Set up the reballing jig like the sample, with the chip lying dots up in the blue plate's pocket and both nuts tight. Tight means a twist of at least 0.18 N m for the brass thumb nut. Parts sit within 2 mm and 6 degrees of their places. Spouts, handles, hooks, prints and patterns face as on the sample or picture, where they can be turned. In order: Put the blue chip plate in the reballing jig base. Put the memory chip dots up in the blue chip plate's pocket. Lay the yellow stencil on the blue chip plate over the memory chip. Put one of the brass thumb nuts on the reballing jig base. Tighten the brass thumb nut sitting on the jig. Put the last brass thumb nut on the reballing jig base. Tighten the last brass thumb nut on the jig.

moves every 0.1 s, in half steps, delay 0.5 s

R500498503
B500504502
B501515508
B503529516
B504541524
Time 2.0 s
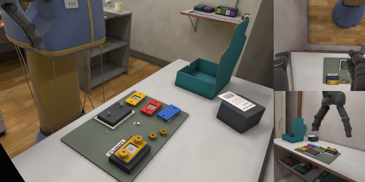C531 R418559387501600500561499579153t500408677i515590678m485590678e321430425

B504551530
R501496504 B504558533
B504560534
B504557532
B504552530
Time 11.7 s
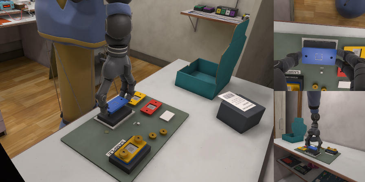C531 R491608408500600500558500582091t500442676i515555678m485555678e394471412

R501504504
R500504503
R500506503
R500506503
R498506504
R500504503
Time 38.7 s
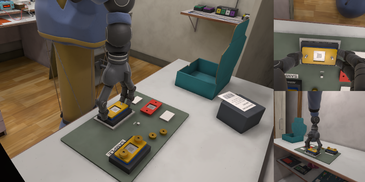C531 R491614408500600500558500582090t500443677i515556678m485555678e396474410

R500478503t500497500i500503500m500503500
R498476501
R498484501i500502500m500502500
hold
hold
R500496503
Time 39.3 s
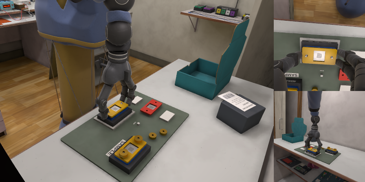C531 R491612408500600500558500582093t500441677i515557678m485557678e395473411

hold
hold
hold
hold
hold
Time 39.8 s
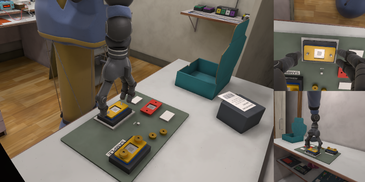C531 R491610408500600500558500582098t500439677i515559678m485559678e395472412

R503486503500498500500t500509500i500491500m500491500
R506476500500494500500t500513500i500487500m500488500
R521470487500486500500i500487498m500488498
R538472470500478500500t500509495i500488491m500488491
R556480457500472500500t500510489i500486483m500487485
R566488448500468500500t500511484i500488485m500488485
R574492445499466498500t500511487i500497493m500491491
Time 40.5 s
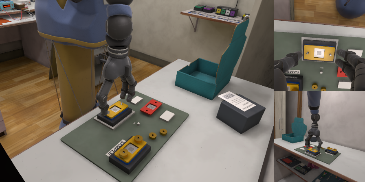C531 R492607408500600500556500583084t500446677i515553678m485552678e395471412

R572498446499466498500t500508492i500497497m500497496
R566506448499466498500t500504499i500501499m500501499
R562514452499466498500t500499506i500496498m500498499
R548526461499466498500t500493505i500498500m500499500
R536534472499466498500t500500498
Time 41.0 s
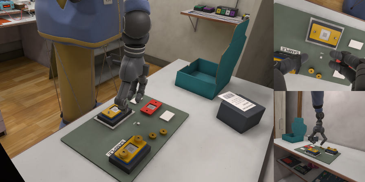C531 R507603396500600501532499595047t500464662i515533661m485533661e413464413

R520536486499468498500t500502495i500498500m500497499
R508534493497470497500t500510493i500493497m500492497
R500524500497472497500t500503498i500499500m500499500
R500514503499476498500t500499500i500502501m500502501
R500504503499486498500
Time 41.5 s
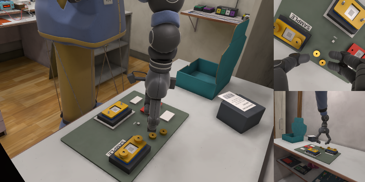C531 R522609383499600501501499600045t500464663i515531660m485531660e434463412

Rt500498501
R497496503500500500500
hold
R500498503t500505500i500496500m500496500
R498506501t500504499i500498499m500498499
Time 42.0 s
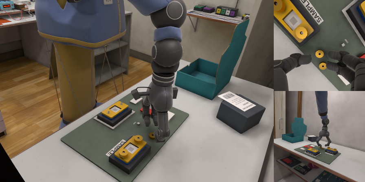C531 R524616382500600500478500598038t500469658i515530660m485529660e438464412

R497514500t500509497i500494498m500494498
R497522500t500501500i500499500m500499500
R498526501t500505498i500494499m500495499
R498520501t500498501i500499501m500500501
R500512503t500502499i500497499m500497499
Rt500498502i500501501m500501501
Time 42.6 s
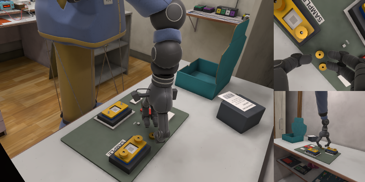C531 R523618382500600500478500597032t500473658i515528659m485527659e438465411

Rm500501501
R498496501
hold
hold
hold
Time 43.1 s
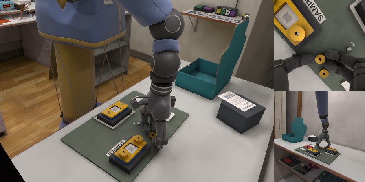C531 R523623382500600500478500597027t500475657i515524659m485524659e440468410

Rt500505500i500495500m500495500
hold
Rt500505500i500495500m500495500
R500498503t500503500i500495500m500495500
Rt500503500i500495500m500495500
Rt500498500i500495500m500495500
Rt500500499i500499500m500500499
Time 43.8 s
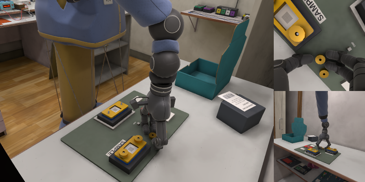C531 R523623382500600500478500597025t500476659i515523660m485523660e440468410

Rt500503497i500498498m500498498
Rt500507497i500497498m500497498
Rt500507497i500496498m500496498
R500488503t500507498i500495498m500495499
R500474503500498500500i500494498m500494498
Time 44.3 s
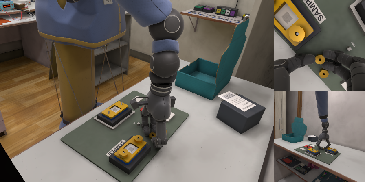C531 R523623382500600500478500597017t500478659i515517660m485517660e440468410

R492452507500496500500
R481428511500496500500
R459424522500494500500
R431438536500492500500
R410460546501492502500
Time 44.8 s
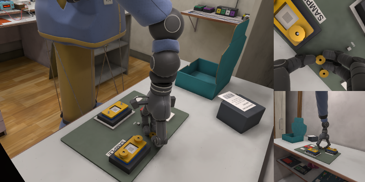C531 R523621382500600500477500597014t500481658i515517660m485517660e439467411

R403480549501492502500e408490513
R404496548501492502500e414498510
R413504546500492503500
R428510538500492503500
R442518531501492502500
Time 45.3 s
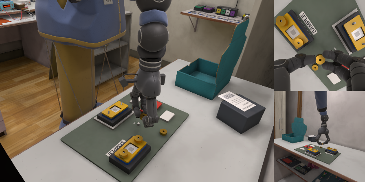C531 R509606389501600500471501596014t500481658i515516660m485517660e419459415

R462520520501494502500
R482520510500496503500
R494514505500496503500
hold
hold
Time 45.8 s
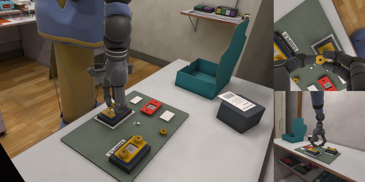C531 R488608399501600500464501593014t500481658i515516660m485517660e399459418

hold
R500498503
R501500504
R501504504
R500506503
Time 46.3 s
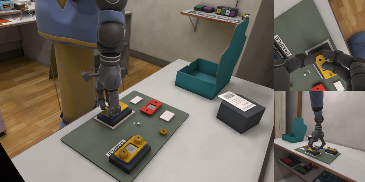C531 R486612400500600500461500592014t500481658i515516660m485517660e399460417

R498506501
R500506503
R500504503
hold
R500496503
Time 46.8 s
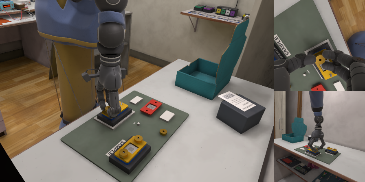C531 R486613400500600500461500592014t500481658i515516660m485517660e399461416

hold
hold
hold
hold
hold
R498498501499540498500
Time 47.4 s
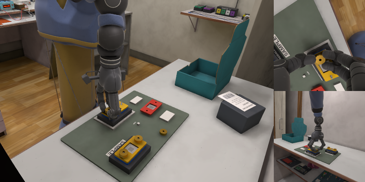C531 R486614400500600500461500592014t500480658i515516660m485517660e399462416

R497498503499580498500
R497498503500596500500t500505498
R497498503500598500500
R498498504500598500500e482532489
R498498504500596500500
R498498504498596501500
R498498504498596501500
R498498504499596498500
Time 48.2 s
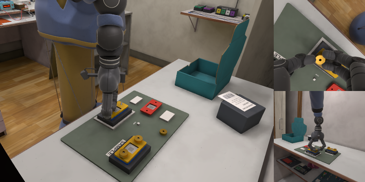C531 R486614400500600500517500599014t500480658i515516660m485517660e394469413

R498498504499596498500e485530492
R498498504500596500500
R500498506500596500500
R500498506500596500500
R500498506500598500500
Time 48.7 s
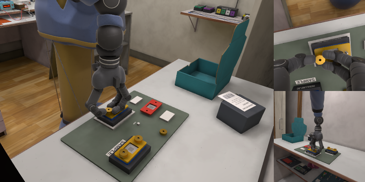C531 R485614401500600500588500548014t500480658i515516660m485517660e389477411

R500498506498596501500
R501498504498592501500
R501498504500560500500
hold
hold
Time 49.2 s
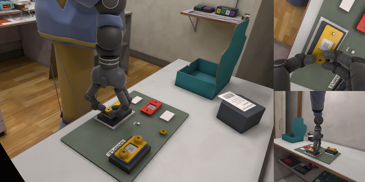C531 R485614401501600500592500460014t500480658i515516660m485517660e386484409

hold
R498496504t500503499i500498499m500497499
R498494504497500500500t500501500i500499500m500499500
R498486504496500498500t500499500i500501500m500501500
R498478501496498498500t500497500i500502500m500502500e488496505
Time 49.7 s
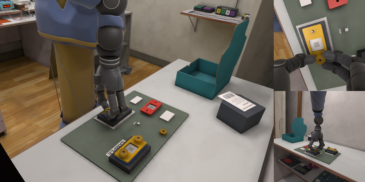C531 R486614401500600501558500419014t500480658i515516660m485517660e385487408

R500474500493498495500t500496499i500503499m500503499e485496507
R503476497492500494500i500503499m500503499e480502507
R508486493492500494500t500498500i500504500m500503500e484506503
R513494491490500495500e496510498
R519500492492500497500m500502500
R519504494495498497500m500501500
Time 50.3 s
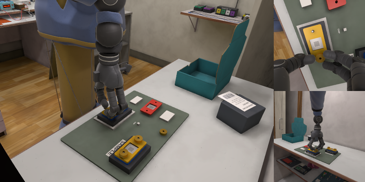C531 R486612401501600498558498419018t500478659i515518660m485519660e384486409

R522504492497486497500
R525502489499474498500
R513502484500470500500
R499502480499470498500
R482502489499468498500
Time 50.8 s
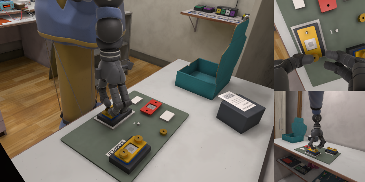C531 R490610398506599491558489420025t500475659i515522660m485523660e383486409

R474500504500468500500
R479500521500470500500t500499502
R490500535500468500500t500498502
R507500536500468500500t500497503
R522500529500468500500t500496503
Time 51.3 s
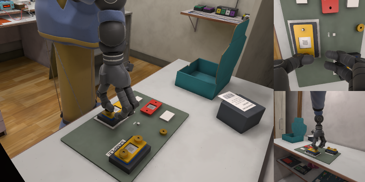C531 R491611395509599492577488438023t500477657i515523660m485523660e382487409

R529502512500468500500
R529502497500468500500
R513502484502470499500t500498502
R493504480500470497500
R478502490500468497500
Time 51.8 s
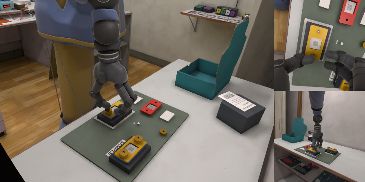C531 R491610401511599495592488463024t500477658i515523660m485523660e381487410

R470502505500468500500t500498503
R475502524500468500500t500497503
R486502536500468500500
R504502539500470500500e506498498
R520504530500470500500t500495503e522496492
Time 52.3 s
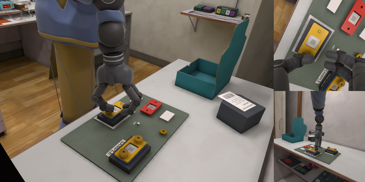C531 R493611398512599499599488491024t500476658i515523660m485523660e382486410

R526504512502468499500e525494492
R523504496502468499500e523498493
R507504484502470499500t500499502
R490504479500470497500
R475504490500468497500
